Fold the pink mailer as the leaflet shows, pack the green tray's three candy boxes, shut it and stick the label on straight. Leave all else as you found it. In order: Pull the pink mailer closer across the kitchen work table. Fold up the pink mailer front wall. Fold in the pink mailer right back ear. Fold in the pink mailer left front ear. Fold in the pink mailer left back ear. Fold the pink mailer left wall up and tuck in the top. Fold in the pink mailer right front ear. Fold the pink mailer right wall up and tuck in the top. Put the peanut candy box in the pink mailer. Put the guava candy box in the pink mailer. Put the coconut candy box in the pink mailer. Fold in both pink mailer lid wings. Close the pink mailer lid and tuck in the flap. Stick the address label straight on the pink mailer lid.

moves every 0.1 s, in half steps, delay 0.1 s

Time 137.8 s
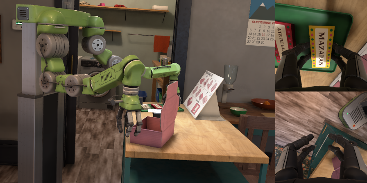C510 R493596553500600501451499587039t518472646i518528647m482528647r482472647e436561595 L562623795499600500592501539052t518534646i518466646m482466646r482534646e496559754

L498420494
L493420485500502500500
L489430460500504500500
L479454432500508500500
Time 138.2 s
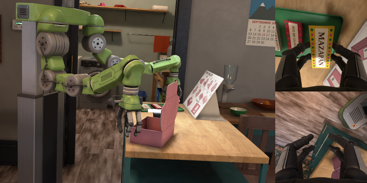C510 R493596553500600500451499587039t518472646i518528647m482528647r482472647e436561595 L561608793500600500593500538052t518534646i518466646m482466646r482534646e496554754

L474472413498510501500
L473478403498512501500
L472482399498512501500
L469484399498512501500
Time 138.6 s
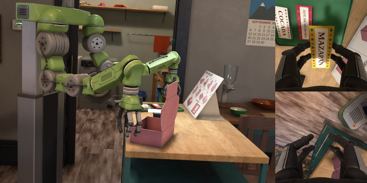C510 R493596552500600500451499587039t518472646i518528647m482528647r482472647e436561595 L557602775500600500595500531052t518534646i518466646m482466646r482534646e490558744

L469484399498512501500
L472486399498512501500
L477488398498514501500
L479490398498516501500
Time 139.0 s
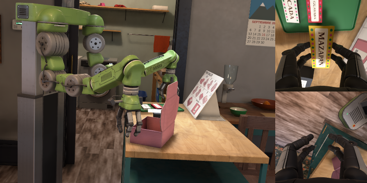C510 R493596552500600501451499587039t518472646i518528647m482528647r482472647e436561595 L551599754501600500597499522052t518534646i518466646m482466646r482534646e482560732

L484494397498516501500
L488498396498516501500
L490498395498518501500
L490498395498518501500
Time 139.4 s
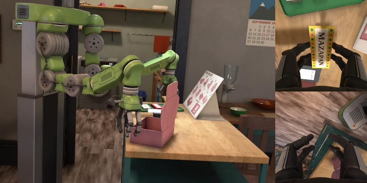C510 R493597552500600501451499587039t518472646i518528647m482528647r482472647e436561595 L548599732500600501599500511052t518534646i518466646m482466646r482534646e476560723

L488498396498518501500
L487500398498518501500
L486498400497518500500
L485498399497518500500
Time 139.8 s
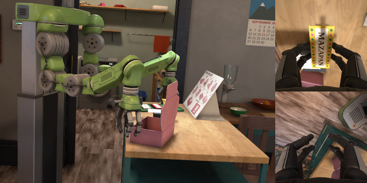C510 R493597552500600501451499587039t518472646i518528647m482528647r482472647e436561595 L546599710500600500600500497052t518534646i518466646m482466646r482534646e473560715

L485498399500518500500
L481500400500518500500
L473498406498518501500
L462498412498518501500e482492471
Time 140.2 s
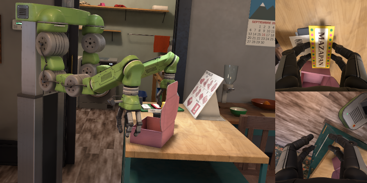C510 R493597552500600501451499587039t518472646i518528647m482528647r482472647e436561595 L543599689500600501599500484052t518534646i518466646m482466646r482534646e472559707

L450498417497518500500e474498475
L444498422497518500500e472504479
L443498423498518501500e477508478
L446498420500516500500e481506474
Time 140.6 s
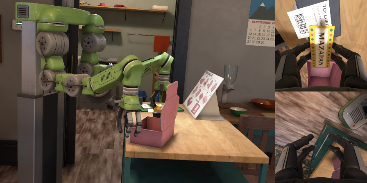C510 R493597552500600501451499587039t518472646i518528647m482528647r482472647e436561595 L533599671500600500596500471052t518534646i518466646m482466646r482534646e466559702

L452498415500512500500e487500472
L458498413e496496467
L464498411498502501500
L470500411
